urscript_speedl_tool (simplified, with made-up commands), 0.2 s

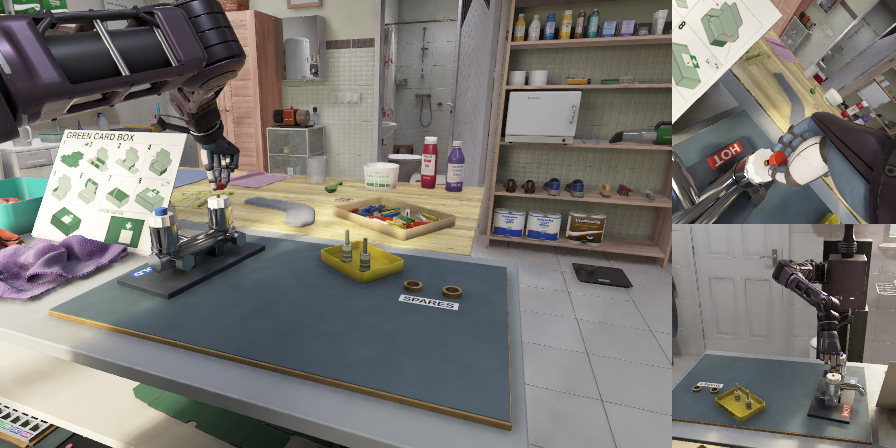R -253 181 875, 0 100 0, 17 0 99, 15, tips 13 25 104, 20 51 105, 5 53 105, -9 35 47, -18 35 43. Base. Camera 1155, 0 30 95, 100 1 0

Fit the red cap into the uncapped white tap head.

speedl(in_tool([0.006, 0.000, 0.004, 0.00, 0.00, 0.00]), a=5)
rq_move(254)
set_thumb([0.000, 0.000, 0.000])
set_index([0.000, 0.000, 0.000])
set_middle([0.000, 0.000, 0.000])
set_ring([0.000, 0.000, 0.000])
set_little([0.000, 0.000, 0.000])
set_base([0.000, 0.000, 0.00])
